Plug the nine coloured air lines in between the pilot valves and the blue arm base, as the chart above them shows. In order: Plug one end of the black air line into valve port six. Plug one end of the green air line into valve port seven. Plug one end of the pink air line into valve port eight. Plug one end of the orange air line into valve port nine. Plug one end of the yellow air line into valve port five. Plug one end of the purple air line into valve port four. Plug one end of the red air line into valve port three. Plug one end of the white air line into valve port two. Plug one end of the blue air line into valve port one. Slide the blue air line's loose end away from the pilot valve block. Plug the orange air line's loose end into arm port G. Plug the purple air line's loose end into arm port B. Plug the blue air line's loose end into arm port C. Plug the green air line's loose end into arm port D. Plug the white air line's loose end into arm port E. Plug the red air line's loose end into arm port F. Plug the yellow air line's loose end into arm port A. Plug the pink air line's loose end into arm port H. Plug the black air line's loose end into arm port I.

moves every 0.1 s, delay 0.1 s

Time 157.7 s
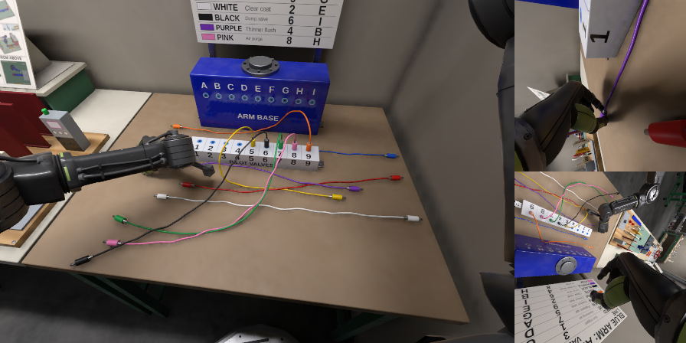C549 R520504390489559580432554451015t515526624i515568625m506544574r490540566l479539560e560505312 L424620365429569489515501401003t515466625i515441627m506457574r490460566l478461559e407562297 E492549

Lt503475489i505527486m500500497
Lt503473488i505528486m500500497r500500497l501499497
Lt503474489m500500497r500500497
Lm500500497r500500497l500500498
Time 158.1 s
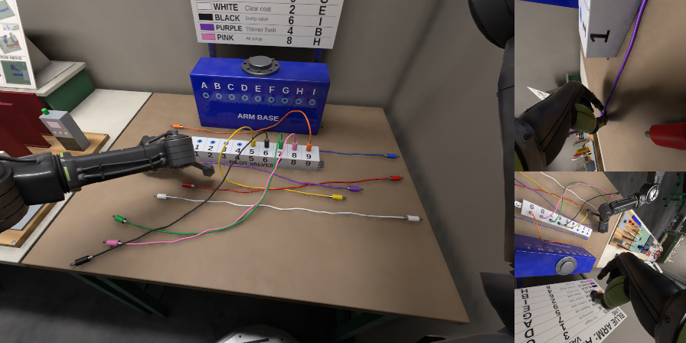C549 R520504390489559580432554451015t515526624i515568625m506544574r490540566l479539560e561505311 L424620365429569489515501401000t515464624i516442625m506457572r490460563l479460557e407562297 E492549

Lm500500497r500500497l500500498
Lm500500497r500500497l500500498
hold
Lt504475489m500500497r500499497l500499498
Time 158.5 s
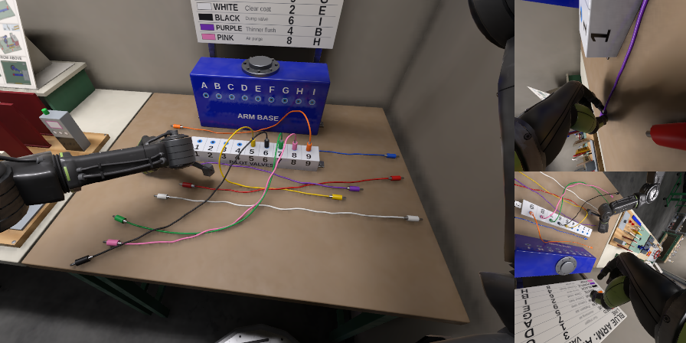C549 R520504390489559580432554451015t515526624i515568625m506544574r490540566l479539560e561505312 L424620365429569489515501401000t515464624i517442626m506457568r490460560l479460554e407562297 E492549

L500498498
L500492497m500500497l500499498
L501482496500500498500m500499498r499499499
L502476494500500497500t503482493i502521491m500499498l500499499
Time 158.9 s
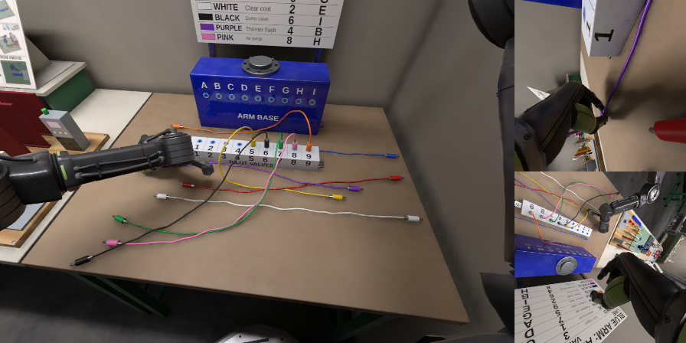C549 R520504390489559580432553451015t515526624i515568625m506544574r490540566l479539560e561505311 L424618364429570489515500401000t515464624i517442626m506456564r490459557l478459552e407561297 E492549

L505477488500501493500t503490497i501513495r500499499
L508483481500502488500m500499499r500499499
L512487479500502484500t503488496i501515494r500498499
L515490481500502482500t503484494i502517493e483496487
